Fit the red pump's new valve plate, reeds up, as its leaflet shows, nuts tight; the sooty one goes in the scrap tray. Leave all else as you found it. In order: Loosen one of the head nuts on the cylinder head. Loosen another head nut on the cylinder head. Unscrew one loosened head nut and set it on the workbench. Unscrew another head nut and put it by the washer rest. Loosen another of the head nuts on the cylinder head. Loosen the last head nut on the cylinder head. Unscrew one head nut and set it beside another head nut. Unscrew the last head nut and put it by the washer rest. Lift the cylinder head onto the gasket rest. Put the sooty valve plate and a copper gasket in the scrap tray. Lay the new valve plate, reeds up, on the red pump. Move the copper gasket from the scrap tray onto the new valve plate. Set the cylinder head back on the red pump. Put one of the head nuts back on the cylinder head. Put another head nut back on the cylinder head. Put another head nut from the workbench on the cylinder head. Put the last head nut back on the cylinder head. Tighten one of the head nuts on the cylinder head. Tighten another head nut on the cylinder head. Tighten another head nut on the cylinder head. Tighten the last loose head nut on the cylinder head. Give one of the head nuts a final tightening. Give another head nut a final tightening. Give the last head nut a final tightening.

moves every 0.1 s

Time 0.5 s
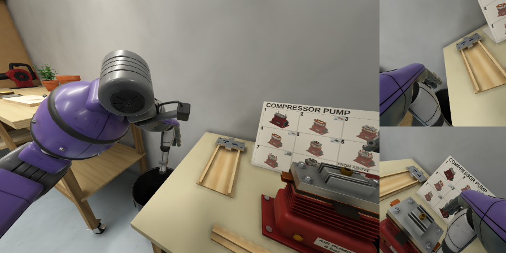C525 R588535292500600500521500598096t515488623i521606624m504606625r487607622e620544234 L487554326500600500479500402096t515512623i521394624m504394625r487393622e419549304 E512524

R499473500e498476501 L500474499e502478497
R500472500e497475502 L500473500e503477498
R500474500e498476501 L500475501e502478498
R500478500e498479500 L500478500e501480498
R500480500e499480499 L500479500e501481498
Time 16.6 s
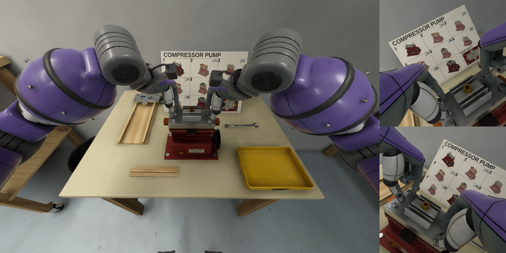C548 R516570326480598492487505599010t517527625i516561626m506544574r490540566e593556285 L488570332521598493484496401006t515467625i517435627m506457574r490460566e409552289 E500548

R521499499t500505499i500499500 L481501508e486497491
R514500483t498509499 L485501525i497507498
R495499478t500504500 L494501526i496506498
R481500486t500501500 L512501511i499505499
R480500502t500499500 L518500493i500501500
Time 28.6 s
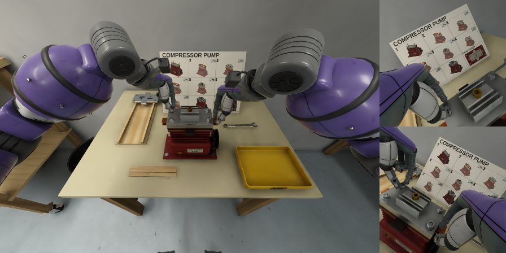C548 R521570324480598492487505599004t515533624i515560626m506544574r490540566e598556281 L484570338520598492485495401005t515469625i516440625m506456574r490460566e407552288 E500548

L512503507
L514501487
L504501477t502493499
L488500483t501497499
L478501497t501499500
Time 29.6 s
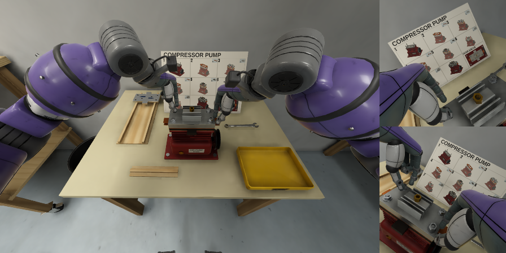C548 R521570324480598492487506599004t515533624i515560626m506544574r490540566e599555281 L488570338520598491485494401007t516470625i516439625m506456574r490460566e411552290 E500548

L502501477t498495499i499498500
L488500483i500501500
L478501496t500499500
L477501508i500508498
L479501515i498511497
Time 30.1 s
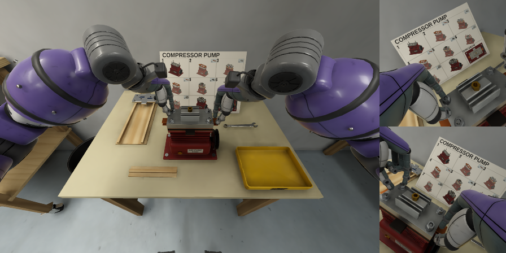C548 R521570324480598492487506599004t515533624i515560626m506544574r490540566e598556281 L482570334520598492485495401006t515467624i516434626m506457574r490460566e405552286 E500548

L489500510i500515496
Li500504499
Li500499501
hold
L500500502
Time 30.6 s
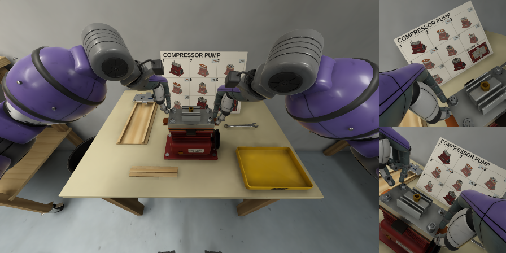C548 R521570324480598492487506599004t515533624i515560626m506544574r490540566e598556281 L481570336520598492485495401003t515467624i516440626m506457574r490460566e405552286 E500548

L504500507
L510500511
L518500508
L522500500
L515500485i500499500
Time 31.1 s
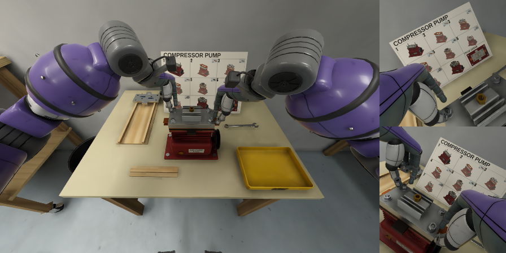C548 R521570324480598492487506599004t515533624i515560626m506544574r490540566e598556281 L487570339519598492486494401008t506472624i516440626m506457574r490460566e411552290 E500548

L506501475t511496500
L489501482
L479501496t502499500
L481501514t499500500e490495495
L488501527i497504498
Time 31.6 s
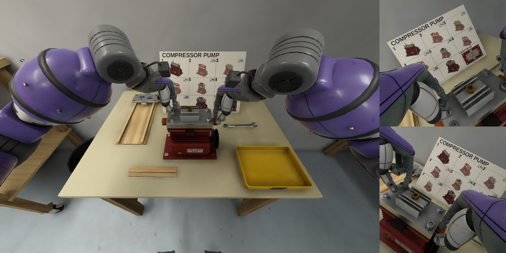C548 R521570324480598492487505599004t515533624i515560626m506544574r490540566e597555281 L484570336520598492484495401006t516467624i518436627m506457574r490460566e406552288 E500548

L499501523i496502499
L517500505
L516499486t501495499i500500501
L505499477t505492499i500499500
L487500483
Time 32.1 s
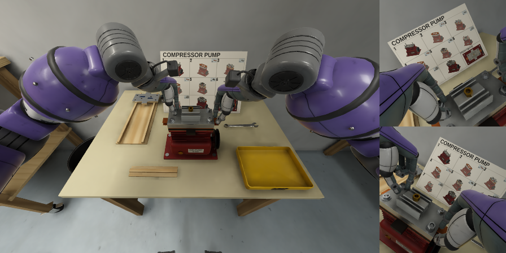C548 R521570324480598492487506599004t515533624i515560626m506544574r490540566e598555281 L488570333520598492485495401004t515466624i516438626m506457574r490460566e409552289 E500548

L478501497t501499500
L482501514t500501500i499503499
L488501527i498505499
L499501523i497503499
L516501505
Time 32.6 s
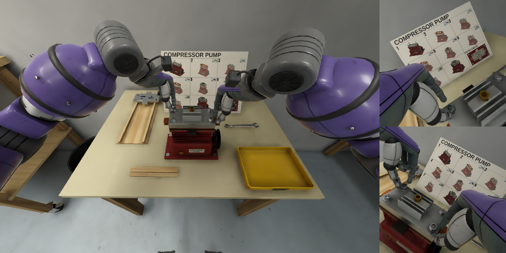C548 R521570324480598492487506599004t515533624i515560626m506544574r490540566e599555281 L486570339520598491485494401009t512472625i516440625m506457574r490460566e410552289 E500548

L516500487i499500500e506499504
L505500477t505493499i500499500
L487500483
L478500496t500499500
L477501508
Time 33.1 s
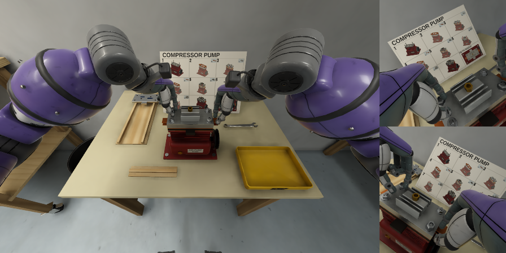C548 R521570324480598492487506599004t515533624i515560626m506544574r490540566e597556281 L485570332521597492483495402006t515466624i519434627m506457574r490460566e405553287 E500548

L478501516i497506499
L480501515i496508498
hold
Li500501500
L502500500i500499500
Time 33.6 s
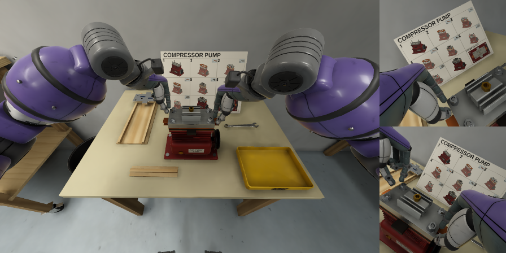C548 R521570324480598492487506599004t515533624i515560626m506544574r490540566e598556281 L481570337520598492485495401003t515467624i516441625m506457574r490460566e404552286 E500548

hold
Li500499500
R499499500500498500500t500499500i500501500 L500500500500502500500t500501500
R499499500501495500500 L501499500500505500500
R497498500502491501500t500497500i499504500 L502499500501509500500t500502500i499498500
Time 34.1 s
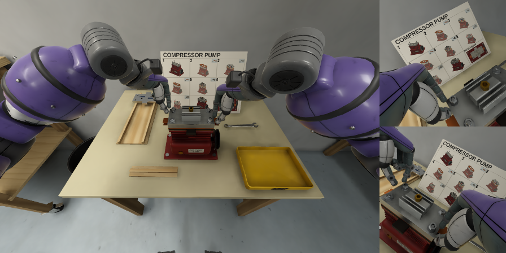C548 R521570324480598492482505598005t515532624i516561625m506544574r490540566e598555281 L481570337519598491481495402004t515468624i516440625m506456574r490460566e404552286 E500548

R494497499502485501500 L503498500501514499500
R492498499502482501500t500497500 L504498500501520499500t500503500i499496500
R491501499502482501500i500502500 L505498500501525499500
R492503499502484501500 L506499500502528499500
R494503499502489501500 L507500500502528499500
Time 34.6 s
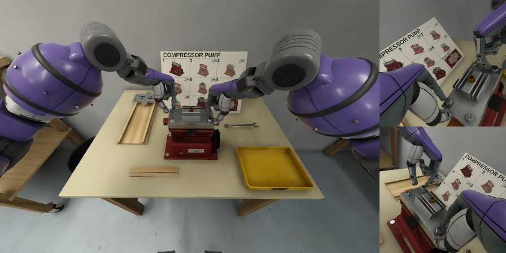C548 R517570324482598490454501589010t514529624i515564625m506544574r490540566e599556280 L483569336516598486443498418009t515471624i515436625m506456574r490460566e404552286 E500548

R497503499501494501500 L506501499501525499500i500499500
L506503499501522499500
R500500500 L504503499501516499500
L503503500501510500500
Rt500506500i500495500 L501502500500505500500t500495500i500504500
